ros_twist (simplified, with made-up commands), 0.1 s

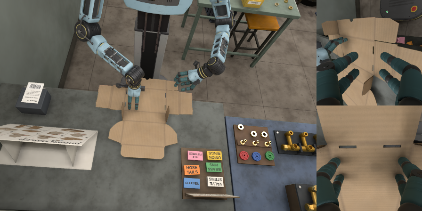R 378 -64 16, 0 0 -100, -100 -1 0, 105, tips 19 -61 132, 19 60 132, -19 61 132, -19 -60 132. L 317 172 104, 4 -62 -78, 1 78 -62, 39, tips 18 28 131, 19 -28 131, -19 -28 131, -19 28 131. Base. Camera 946 -26 1062, -45 8 -89, -5 99 12

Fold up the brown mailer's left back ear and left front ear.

right_twist: {linear: {x: 0.000, y: 0.000, z: 0.000}, angular: {x: 0.00, y: 0.00, z: 0.00}}
right_gripper: {position: 0.105}
right_thumb: {thumb_x: 0.000, thumb_y: 0.000, thumb_z: 0.000}
right_index: {index_x: 0.000, index_y: 0.000, index_z: 0.000}
right_middle: {middle_x: 0.000, middle_y: 0.000, middle_z: 0.000}
right_ring: {ring_x: 0.000, ring_y: 0.000, ring_z: 0.000}
left_twist: {linear: {x: -0.115, y: 0.032, z: -0.166}, angular: {x: -0.21, y: 0.05, z: -0.03}}
left_gripper: {position: 0.039}
left_thumb: {thumb_x: 0.000, thumb_y: 0.000, thumb_z: 0.000}
left_index: {index_x: 0.000, index_y: 0.000, index_z: 0.000}
left_middle: {middle_x: 0.000, middle_y: 0.000, middle_z: 0.000}
left_ring: {ring_x: 0.000, ring_y: 0.000, ring_z: 0.000}
cmd_vel: {linear: {x: 0.000, y: 0.000}, angular: {z: 0.00}}
